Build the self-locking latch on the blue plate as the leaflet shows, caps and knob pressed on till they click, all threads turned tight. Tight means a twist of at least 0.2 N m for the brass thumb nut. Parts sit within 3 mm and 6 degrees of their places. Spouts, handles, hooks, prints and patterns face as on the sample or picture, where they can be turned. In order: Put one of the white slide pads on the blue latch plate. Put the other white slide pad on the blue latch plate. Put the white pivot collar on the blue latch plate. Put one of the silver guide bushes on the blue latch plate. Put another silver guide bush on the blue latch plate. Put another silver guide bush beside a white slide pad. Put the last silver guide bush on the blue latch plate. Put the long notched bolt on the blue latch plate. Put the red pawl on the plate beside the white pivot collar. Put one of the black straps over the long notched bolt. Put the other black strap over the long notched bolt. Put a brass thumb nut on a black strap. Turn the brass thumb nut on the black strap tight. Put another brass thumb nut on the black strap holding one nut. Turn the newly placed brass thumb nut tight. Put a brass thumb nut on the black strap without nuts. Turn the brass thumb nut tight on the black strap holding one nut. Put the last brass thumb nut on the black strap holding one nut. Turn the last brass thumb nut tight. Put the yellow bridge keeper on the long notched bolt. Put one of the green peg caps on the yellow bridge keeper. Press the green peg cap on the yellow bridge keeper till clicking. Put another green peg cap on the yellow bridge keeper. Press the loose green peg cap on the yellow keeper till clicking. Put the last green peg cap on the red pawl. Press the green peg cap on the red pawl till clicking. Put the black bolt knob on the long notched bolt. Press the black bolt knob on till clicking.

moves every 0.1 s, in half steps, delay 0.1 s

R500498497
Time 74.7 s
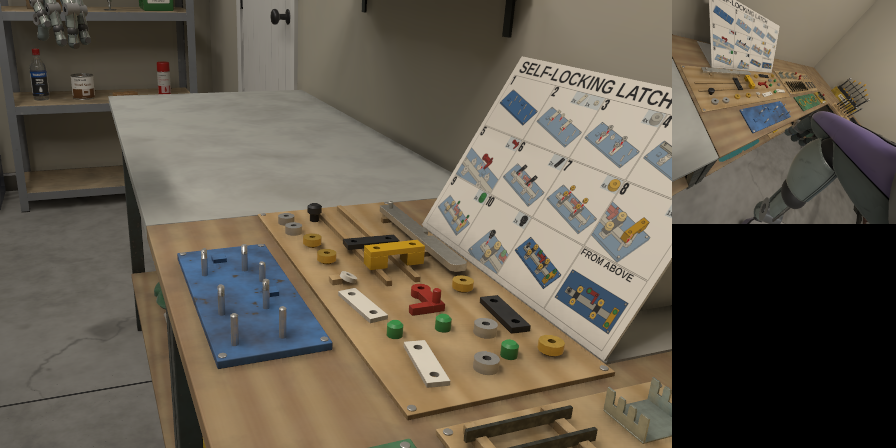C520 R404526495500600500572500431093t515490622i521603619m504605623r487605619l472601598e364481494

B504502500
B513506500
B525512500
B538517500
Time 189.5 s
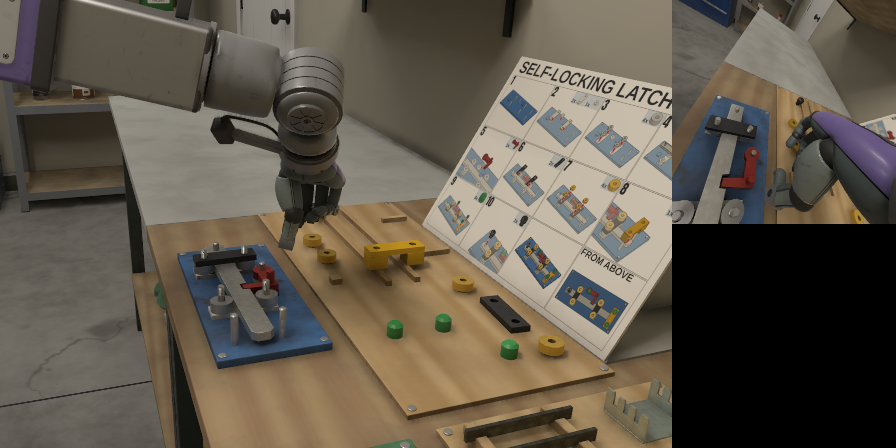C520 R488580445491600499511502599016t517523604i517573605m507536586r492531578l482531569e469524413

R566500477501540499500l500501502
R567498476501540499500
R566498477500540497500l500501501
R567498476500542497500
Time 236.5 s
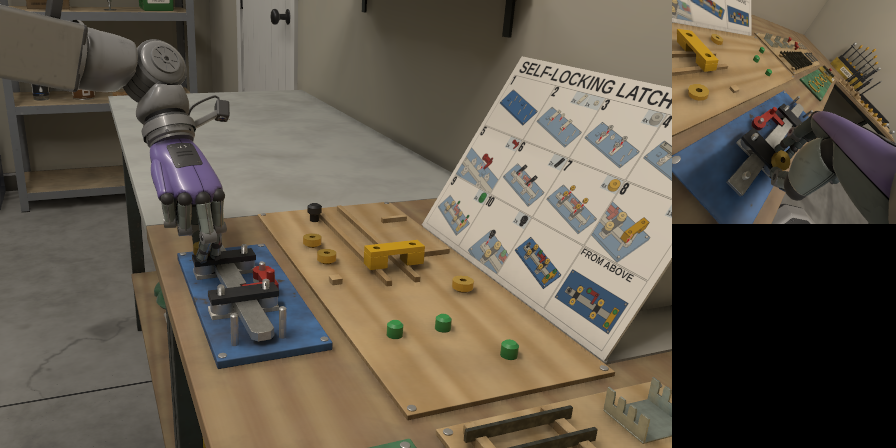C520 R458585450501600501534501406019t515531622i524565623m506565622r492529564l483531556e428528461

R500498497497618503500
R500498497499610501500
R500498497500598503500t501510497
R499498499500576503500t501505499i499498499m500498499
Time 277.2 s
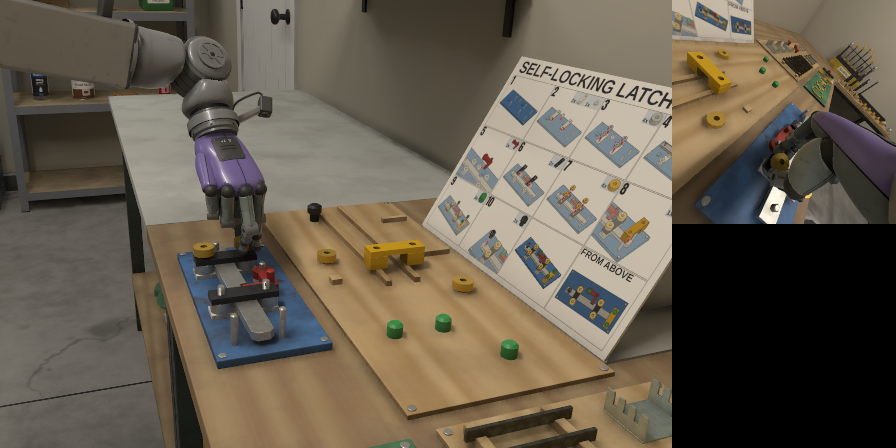C520 R471584455501600500539500408018t516529622i524561623m506564622r492529564l483531557e434528463

R499498499500616503500
R497498500499612501500
R497498500499602501500
R497498500499584501500t500508498i499495499m500496499r500500499
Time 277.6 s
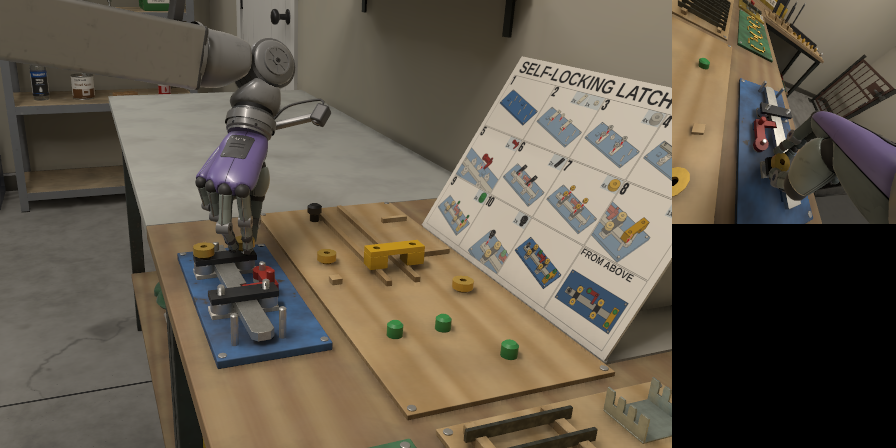C520 R471584454501600500457500410018t515529622i524560622m506564622r492529564l483531557e458528468

R497498500501560501500t500502500i500499500m500499500r500500499l501500500
R497498500501536501500t500499500i500501500m500501500r499500500l500500499
R497498500501516501500r499500500l499500500
Rt500499499i500501500r499500500l500500501
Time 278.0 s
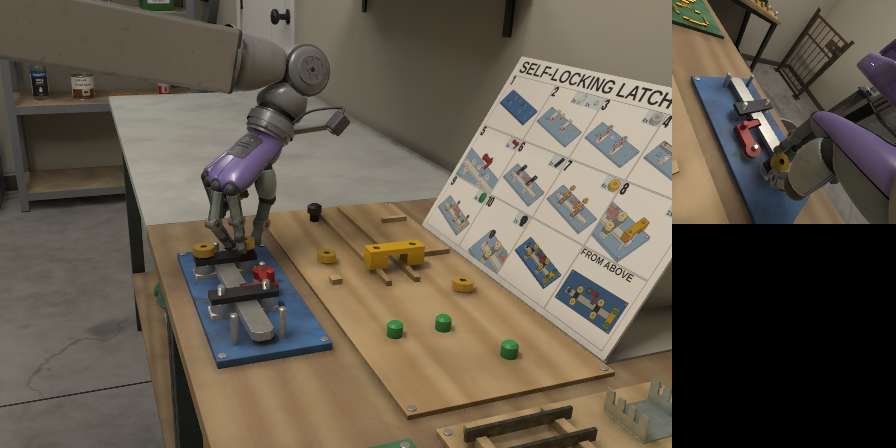C520 R471584455500600500432499427021t515528622i525562623m506565622r492529564l483531556e465529465

Rt500499500m500501500r501500500
Rt500496500i499503500m500504500r501500500l501500500
Ri499507500m500505500r500500503l500501504
Rt500498500i499509499r499501506l500500508
R499498499501492499500i500506500l500499508
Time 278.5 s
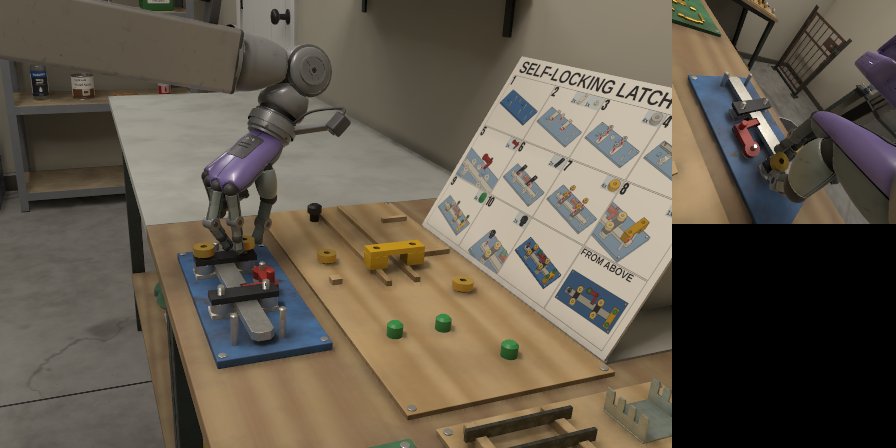C520 R471584455499600500432500427027t515525622i524565623m506569622r493529565l483531557e465529465

R499498499501480499500t500501500i500502500m500500501l500500506
R499498499500456500500r500500505
R500500500500434500500i500498500r500500505l500501503
R500500500499410499500i500499500
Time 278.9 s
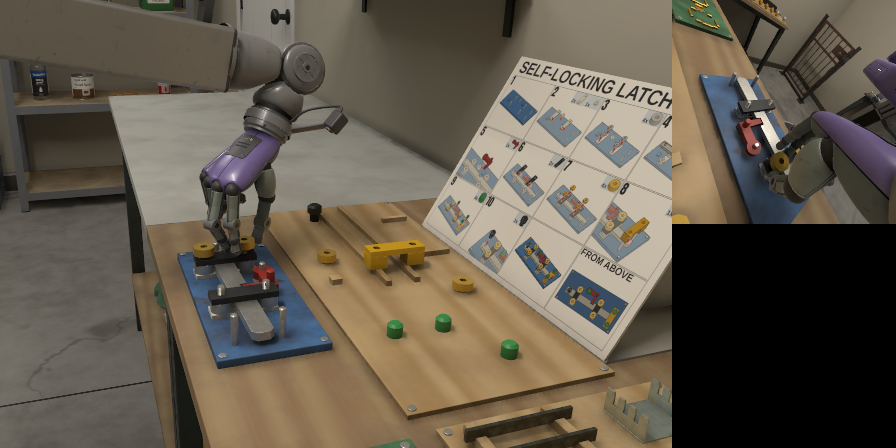C520 R471584455499600500448500415030t515525622i524571623m506570623r492530573l482531565e459528468

R499498499500394497500r499502504l500502505
R497496500499384499500
R497496500500380500500r500501502
R499498499500382500500
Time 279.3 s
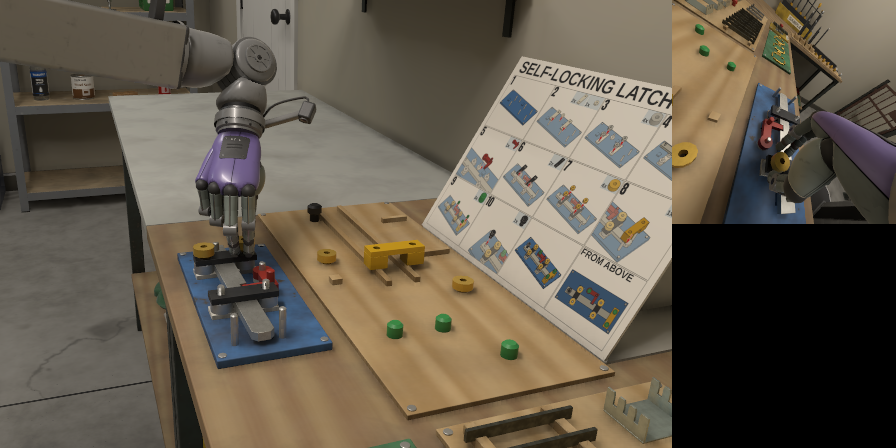C520 R471584455500600500505500400030t515525622i524570623m506570623r491531578l482532569e445528468

R499500499501380499500
R499498499501382499500
R497498500501382499500
R497498497501382499500
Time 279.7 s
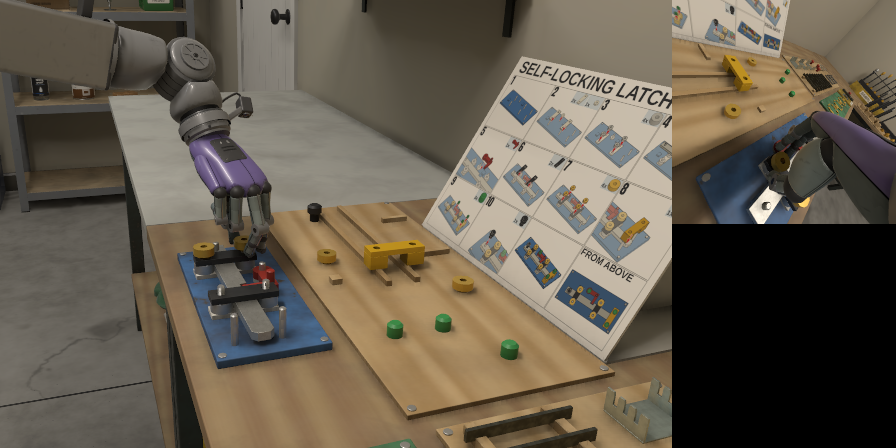C520 R471584455498600499581501442030t515525622i524570623m506570623r492531579l482533570e425527452

R497498497503382497500
R498498496503388497500
R498496496504394498500
R500496497504400498500
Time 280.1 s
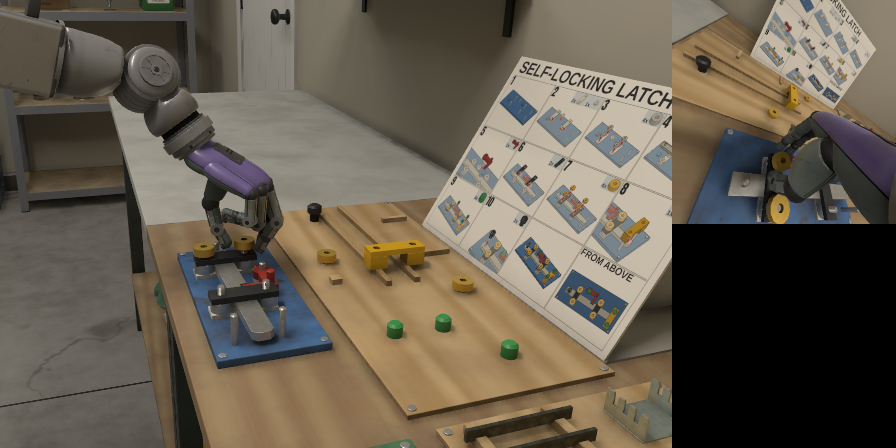C520 R470584455499600499600501506030t515525622i524570623m506570623r492531579l482533570e422527439

R500496497504402498500
R501498499503402500500
R500498497503394500500
R501496499503386500500
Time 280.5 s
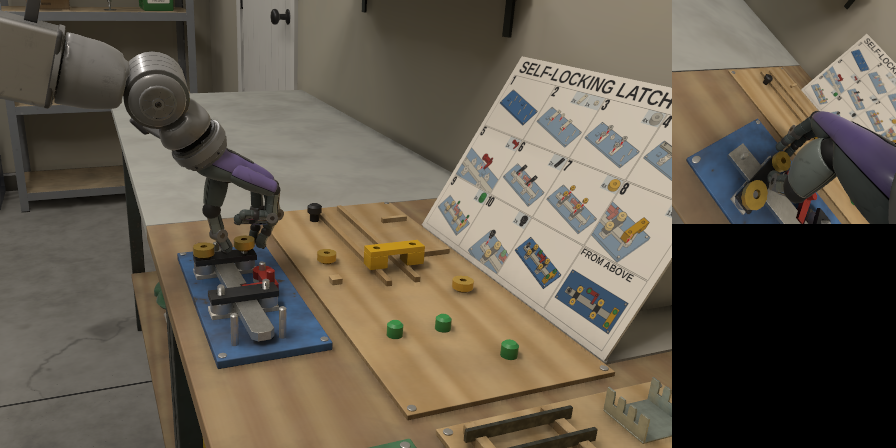C520 R470584455500600498569501572030t515525622i524570623m506570623r492531579l482533570e433527423

R501496499503380500500
R501496499503380503500
R500498497503380503500
R500496497501382501500
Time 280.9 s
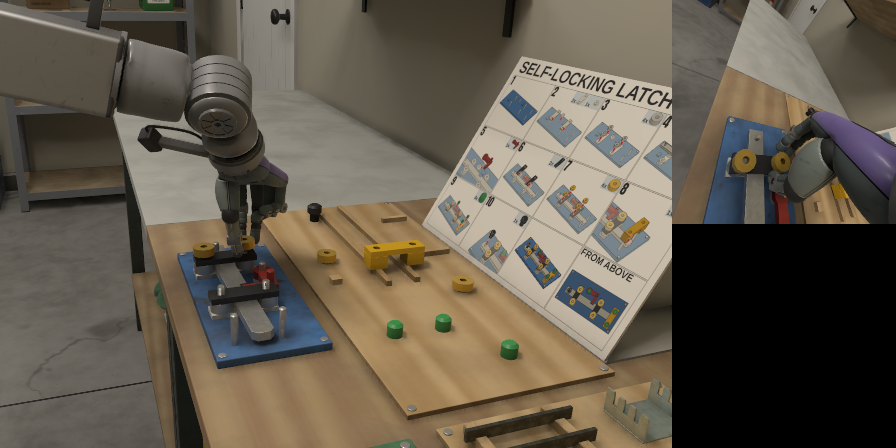C520 R470584455501600499507501600030t515525622i524570623m506570623r492531579l482533570e448528421

R501496499501380501500
R501498499500382503500
R500498500499380504500
R500498497497382503500
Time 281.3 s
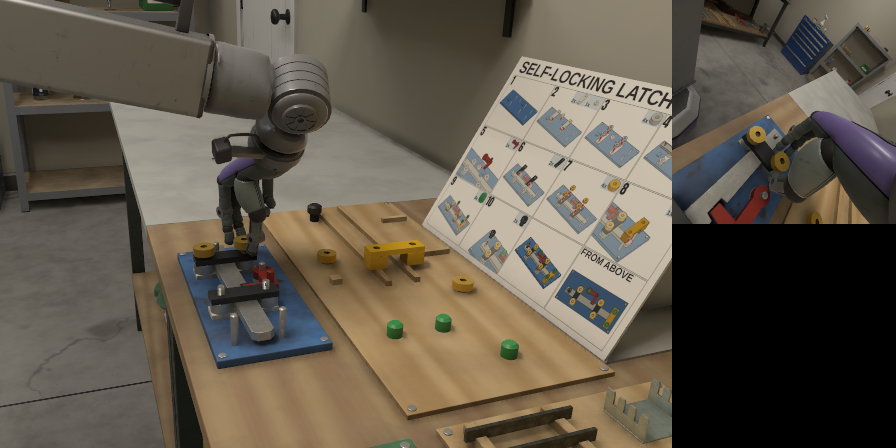C520 R470584455501600500435501576030t515525622i524570623m506570623r492531579l482533570e467528429

R500496500499394501500
R500496500499410501500t500502500i500497500m500497500
R500496500499434501500t500505500i500494500m500494500
R499498499499458501500t500505500i500494500
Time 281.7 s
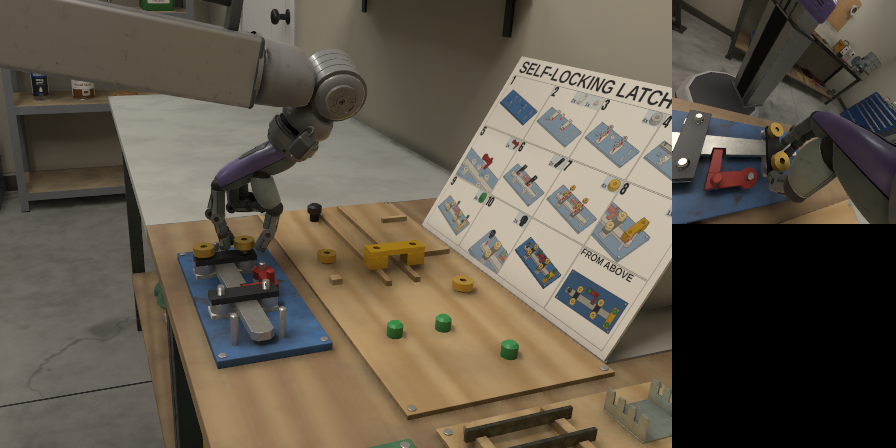C520 R471584455501600500400501508027t515526622i524569623m506569623r492531579l482533570e475528448

R499498499499480501500t500505500i500494500m500494500
R499498499499492501500t500501500i500497500m500498500
Rt500505498i499497499m500497498r500500498
Rt500510496i499496499m500495497r500499496l501499497
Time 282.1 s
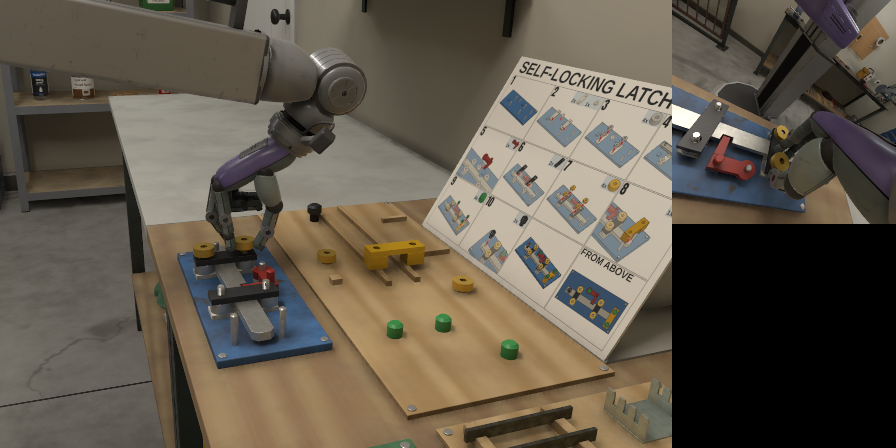C520 R471584455500600500400500494021t515528623i524563623m506565624r492531579l482533570e475529450

Rt501513496i499494499m500493497
R499498499500506500500t500508497i500496499m500495498r500499496l502499496
R499498499500516500500t500508498r500499496l502499496
R499498499501536499500r500499496
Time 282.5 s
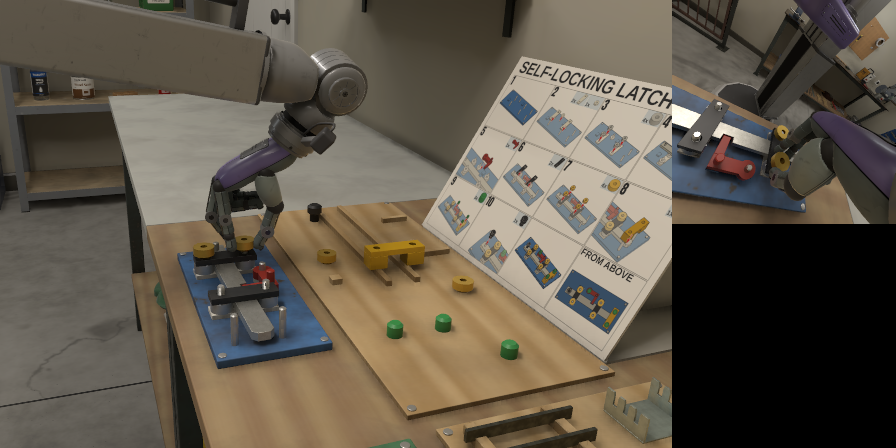C520 R471584455500600500400500497019t515530622i524563623m506565623r492530575l483532566e475529449

R499498499501560499500r500499496l501499496
R499498499500584500500t501508498r500499496l501499496
R499498499500602500500
R499498499501612499500t502510497i499497499r500499496l500500497
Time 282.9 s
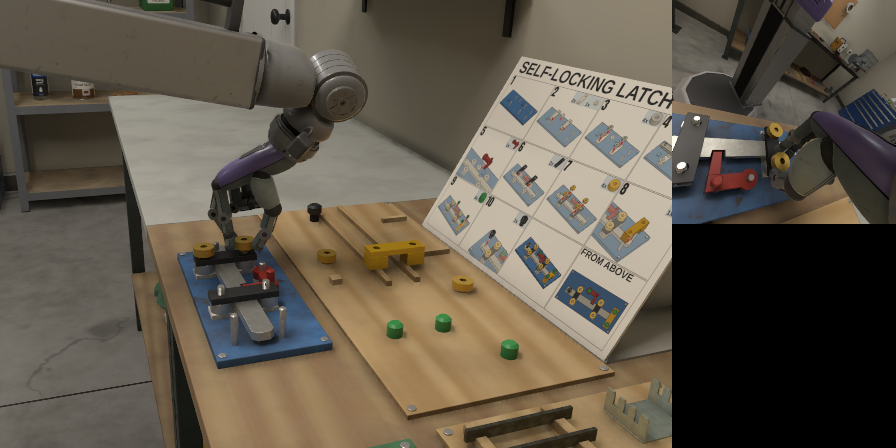C520 R471584455500600499408500539019t515530622i524562623m506565623r492529571l484530561e473529437

R497498500501618499500t502511497i499496499m500494498r500499496
R499498499501618499500t502512496i499495499m500493498r500499496
R499498499501618499500r500500496l500501498
R499498499501620499500
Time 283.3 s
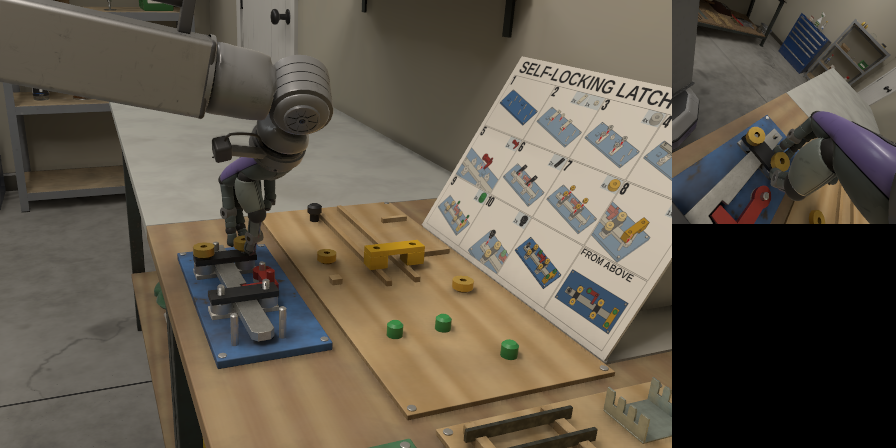C520 R471584455500600499462501592019t515530622i524563623m506565623r492528567l483530558e458528423

R497498500501618499500
R497498500500618497500
R497498500500618497500r500501498
R499498499500616497500
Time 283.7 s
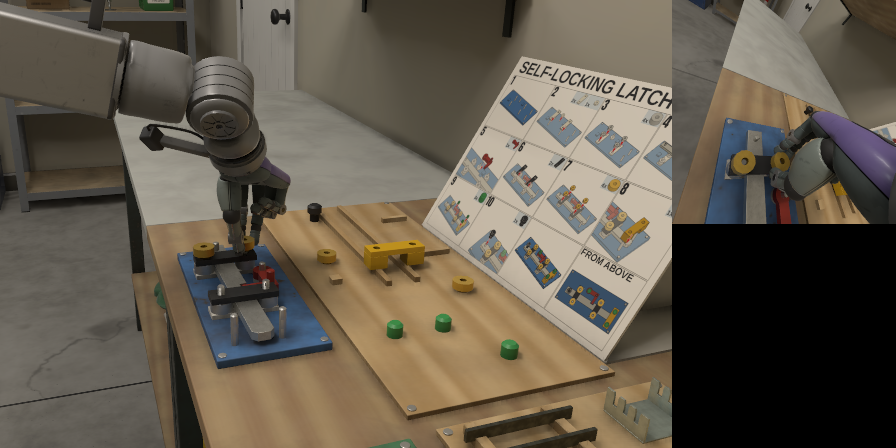C520 R471584455499600500530501595018t515530622i524562623m506565623r492528565l483531557e443527420

R499498499500606497500
R499498499497600497500
R497498500497598497500
R497498500497598497500
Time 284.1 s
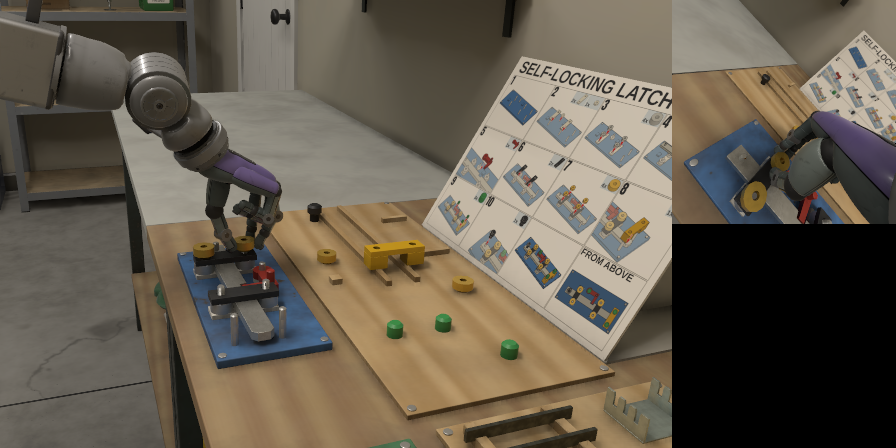C520 R471584455499600500590501544018t515530622i524562623m506565623r492529564l483531557e424527431

R499498499499604499500
R499498499497612500500
R499498499496618499500t503511497
R499498499496618499500
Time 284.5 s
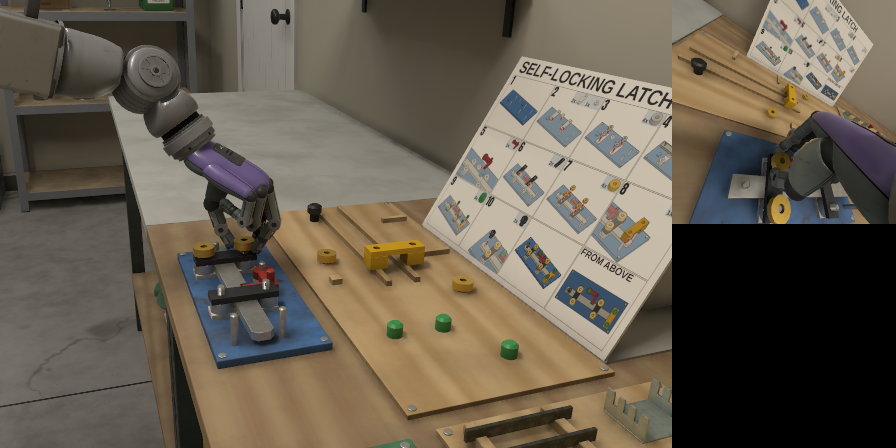C520 R471584455499600501597501474018t515530621i524563623m506565623r492529564l483531557e423527447

R500498497496618499500
R500498497497618500500
R499498499497620503500
R499498499497620503500
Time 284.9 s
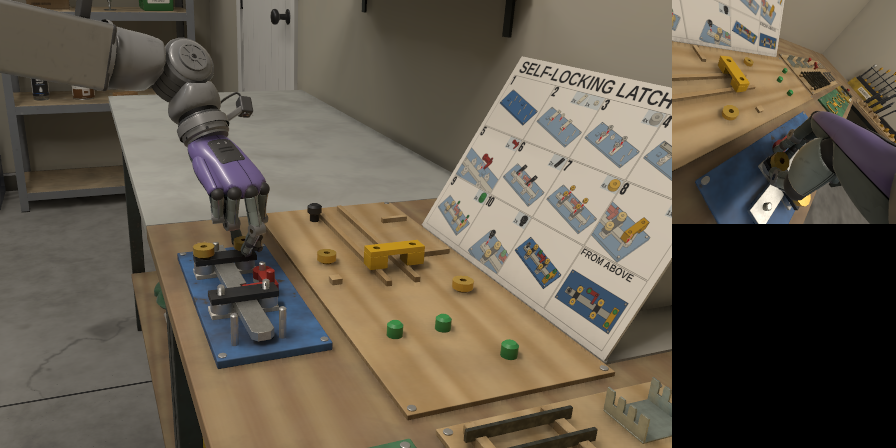C520 R471584455501600501550501413018t516530622i524562623m506565623r492529564l483531557e435528464

R499498499497618503500
R499498499499618501500
R499498499499608501500
R499498499500596503500t502510497
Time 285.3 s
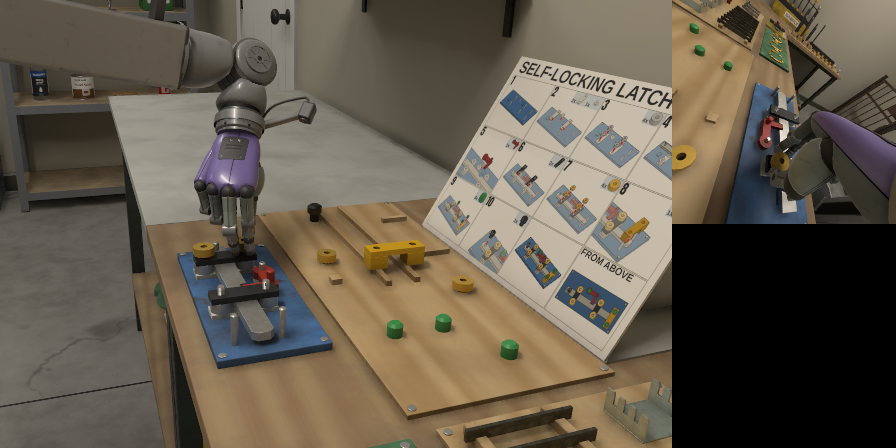C520 R471584455501600501483501402018t516530622i524562623m506564623r492529564l483531557e450528468

R499498499500574503500t501505499i499498500m500497499
R499498499500550503500t499500500i500501500m500501500r500500501
R499498499500526503500t500499500r500500501
Ri500501500m500501500r500500499
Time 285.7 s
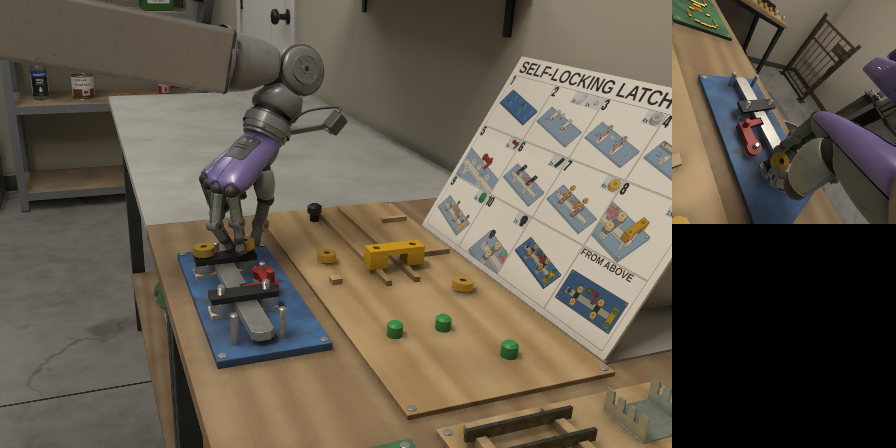C520 R471584455500600500434500425020t516529622i524563623m506565623r492529565l483531557e465529465

R499498499500502500500t500499500i500501500m500501500r500500499
Rt500498500i500502500m500502500
Rt500495500i500506500m500504500r500500502l500500502
Rt500496500i499507500r499500503l500499505
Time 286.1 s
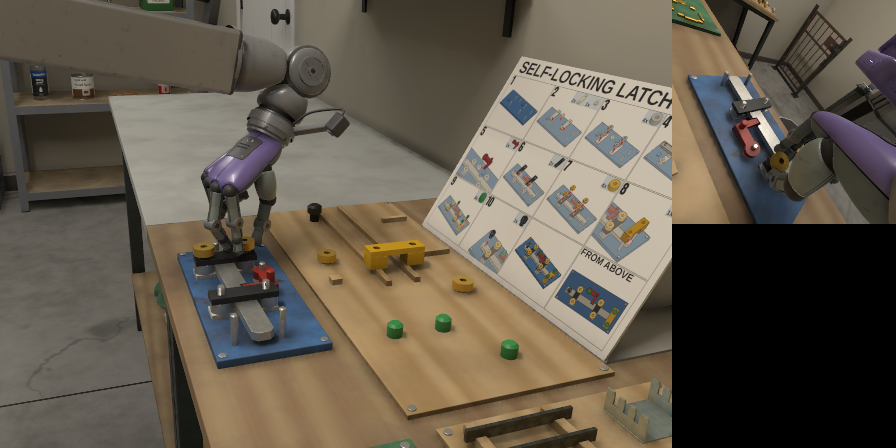C520 R471584455500600500432500427024t516527622i524565623m506567623r492529565l483531557e465529465

R500498500500498500500t500498500i499504500r499501510l500499507
R500498500500488500500t499501500l500500506
R499498499500474500500l500501504
R499498499500450500500r500502504l500502507
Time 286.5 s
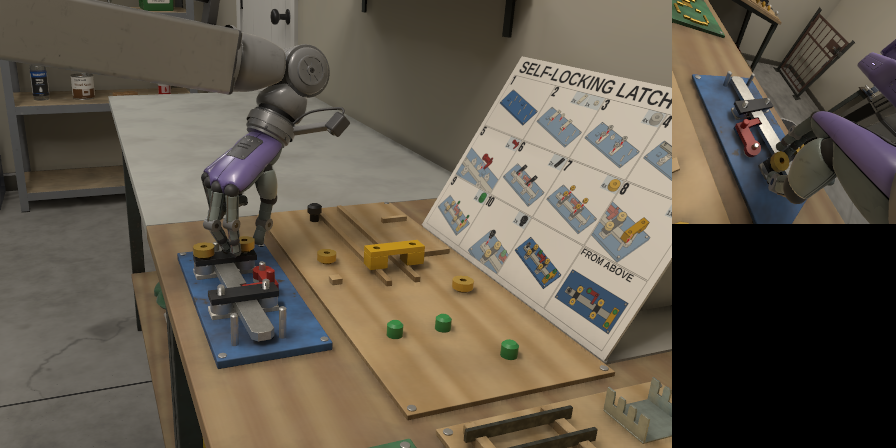C520 R471584455500600500438500422030t515525622i524570623m506570623r492530574l483531564e463529466

R499498499500426500500r500501503
R499498499500404500500l499501505
R499498499500390500500r500500501
R499498499501384499500
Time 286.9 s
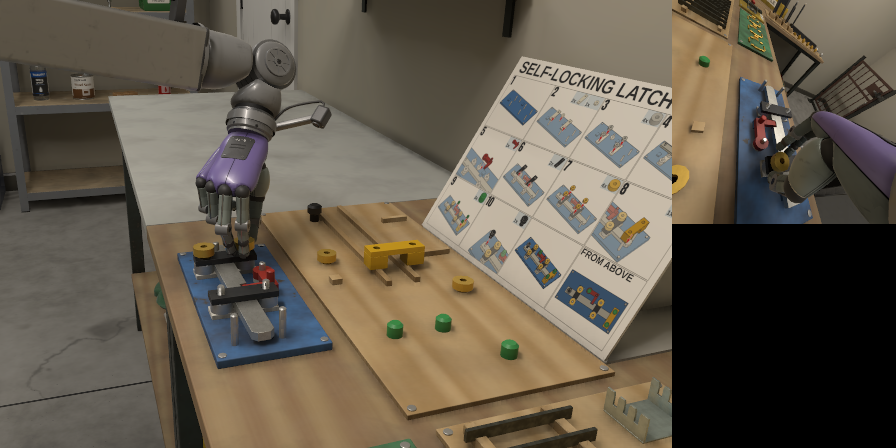C520 R471584455499600500482500402030t515525622i524570623m506570623r492531578l482532569e454529469

R497498500501382499500
R499498499500382497500
R499498499500380497500l501500501
R497498500500382497500
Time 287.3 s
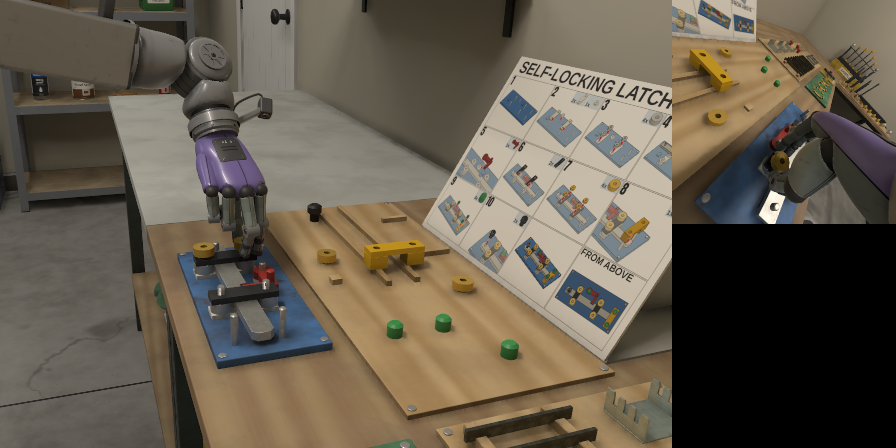C520 R471584455499600500557500418030t515525622i524570623m506570623r492531578l482532570e434528463

R496498499501380499500
R497500497501382499500
R497498497501382499500
R499498499503388500500
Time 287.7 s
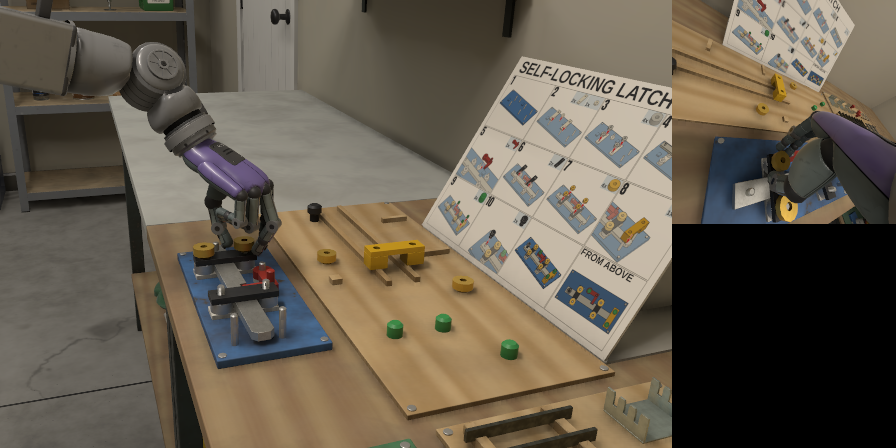C520 R470585455499600499599501483030t515525622i524570623m506570623r492531578l482532570e422527446

R500496497503396500500
R501498496504400498500
R501496496504402498500
R500496497504400498500
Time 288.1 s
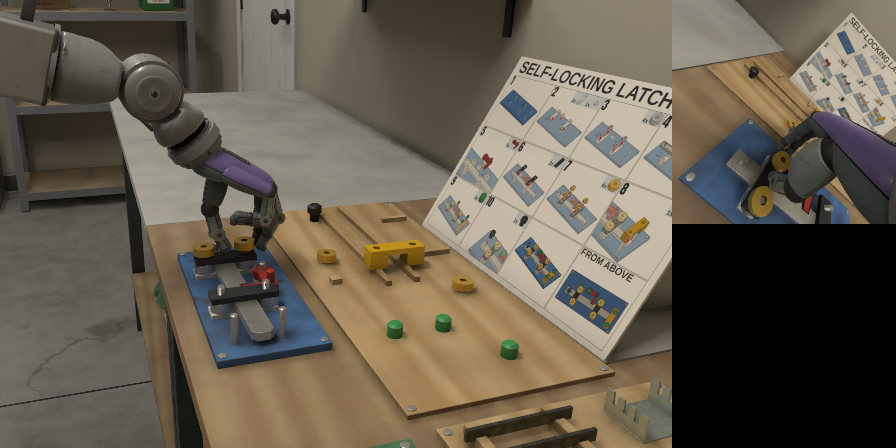C520 R470585455499600499586501551030t515525622i524570623m506570623r492531578l482532570e425527430

R501496499503392500500
R501498499503384500500
R501498499503382503500
R499498499503382503500
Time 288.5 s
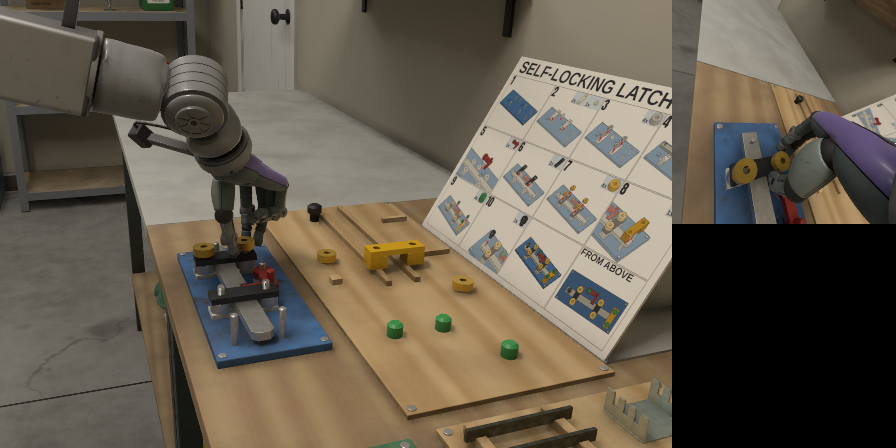C520 R470585455501600499531501595030t515525622i523570623m506570623r492531578l482532570e439527421

R500496497503382503500
R501496499501382501500
R501496499500382503500
R500498500500380503500
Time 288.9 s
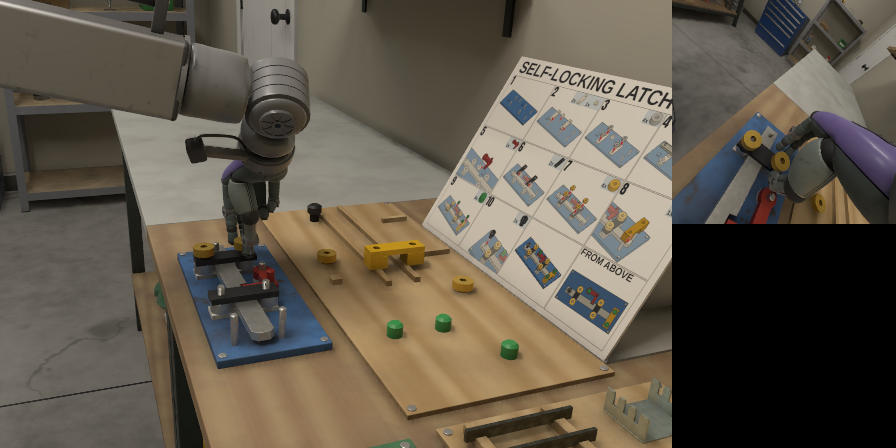C520 R471584455502600500455501589030t515525622i523570623m506570623r492531578l482532570e460528423

R499498499500380503500
R500498497499388501500
R500496500499396501500
R500496500497416503500t500503500i500494500m500496500
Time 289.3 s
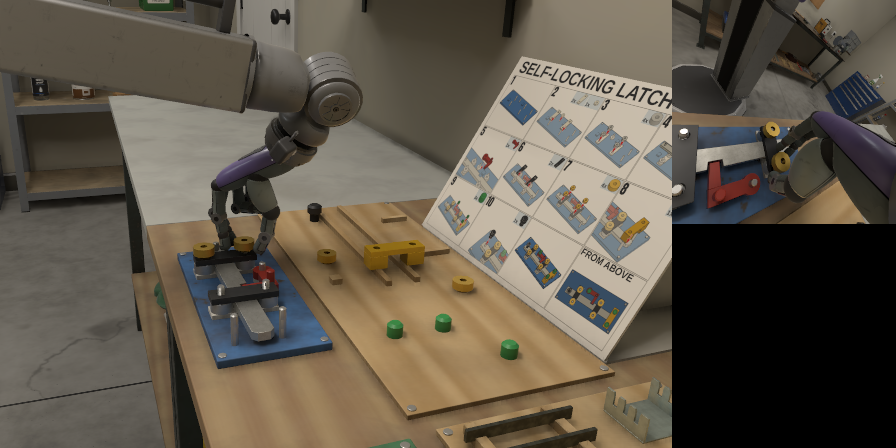C520 R471585454501600501405501532030t515525622i523570623m506570623r492531578l482532570e473529438

R500496500497440503500t500506500i500492500m500494500
R499498499499464501500i500492499m500494499
Rt500505500m500494500
Rt500503499i500498500m500497499
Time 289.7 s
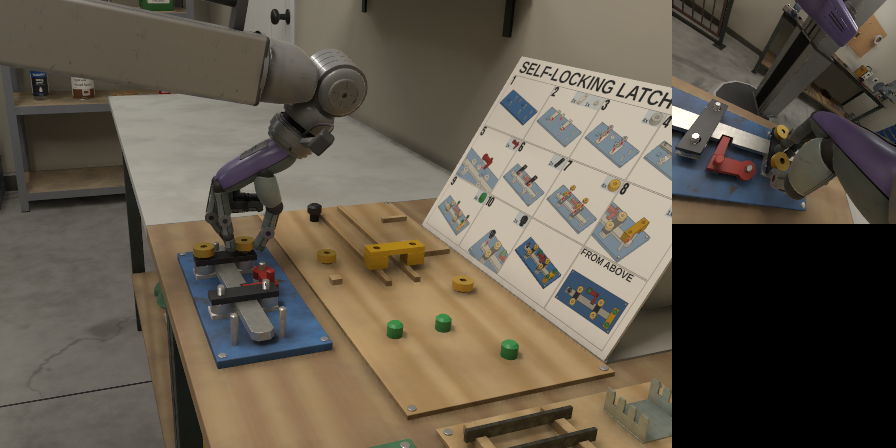C520 R471584454500600500400500495021t515529623i524564623m506566623r492531578l482532570e475529449

Rt501508497i499497499m500496498r500500497l500500498
Rt501513495i499494499m500494497r500499496l501499496
Rr500499496l502499496
R499498499500508500500i499494499m499493498r500499496l502500496
R499498499500520500500r500499496l502500496
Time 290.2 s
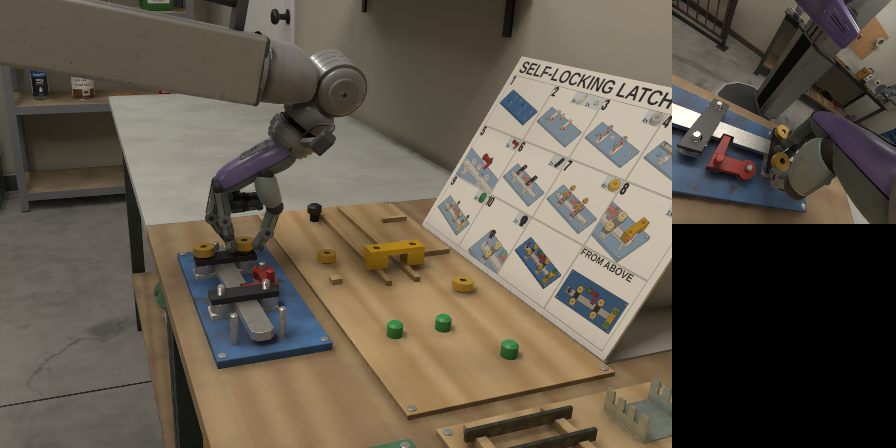C520 R471584455500600500400500495019t515530622i524563623m507565623r492530575l483531567e475529450

R499498499500544500500r500499496l501499496
R499498499500566500500r500499496l501499496
R499498499501590499500r500499496l500499496
R499498499501606499500
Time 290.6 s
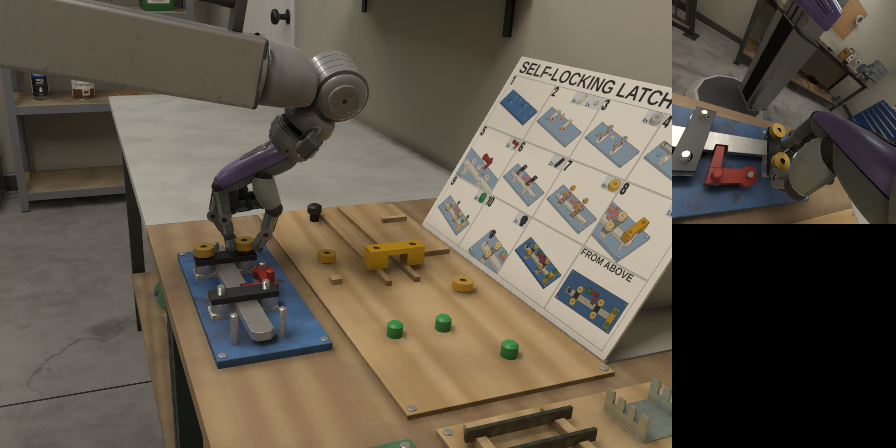C520 R471584454500600500404500528018t515530622i524562623m506565623r492529571l484530561e474529440

R499498499501614499500r500499496l500500498
R500498500500618500500r500499496l500501498
R499498501501618499500
R499498499501618499500
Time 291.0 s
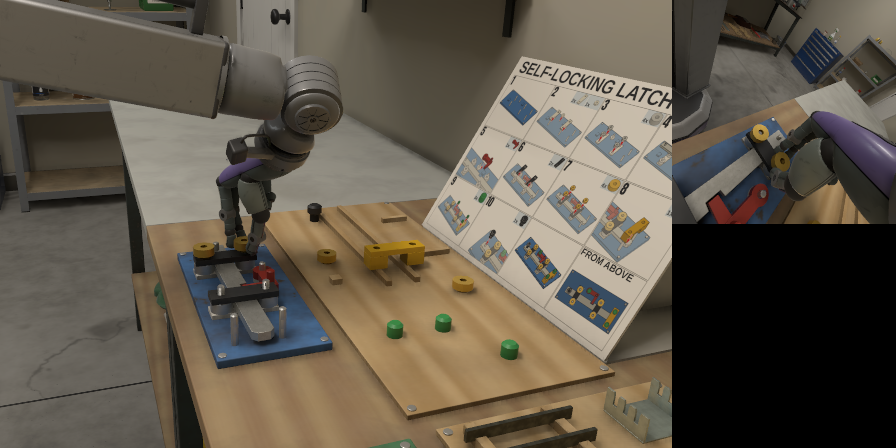C520 R470584455500600499441500581018t515530622i524562623m506564623r492528567l483530558e466529428

R499498499501618499500r500500497l501500499
R499498499501616499500
R499498499500618497500
R499498499499616499500
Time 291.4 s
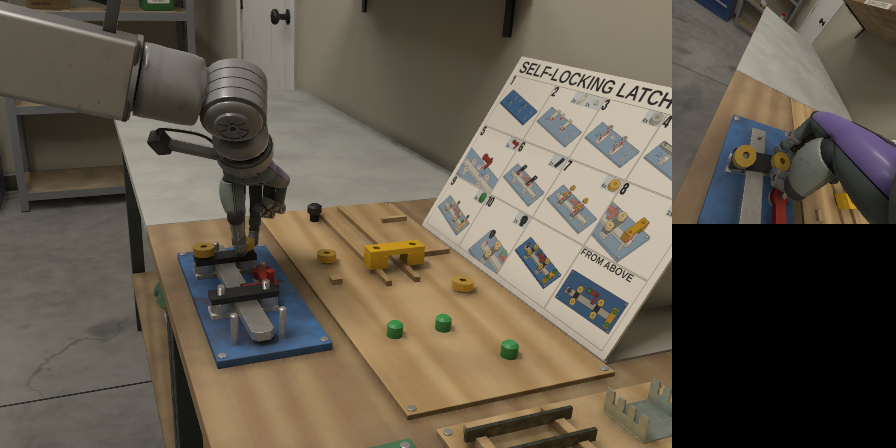C520 R470585455499600500526500596018t515530622i524562623m506564623r492528565l484531556e441528420

R499498499499612499500
R499498499500606497500
R499498499497600497500
R499500499499598499500
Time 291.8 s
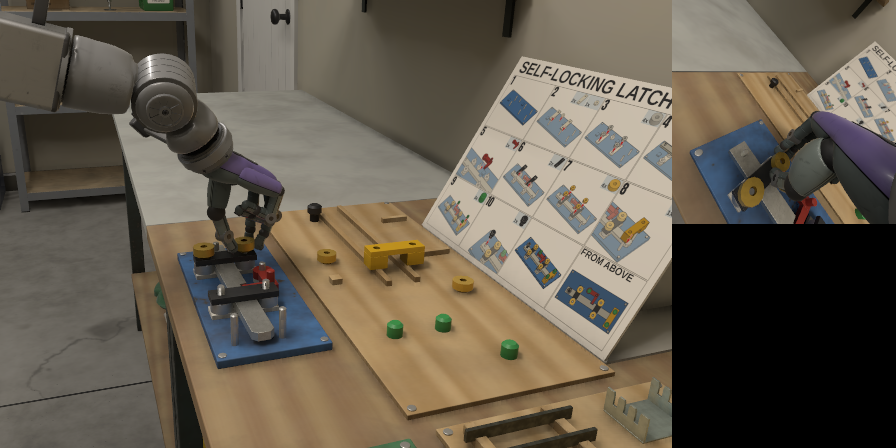C520 R471585455499600501585500553018t515530622i524563623m506565623r492528565l484531556e425527429

R499500499499598499500
R499498499497606500500
R499498499496614499500
R500498497496618499500
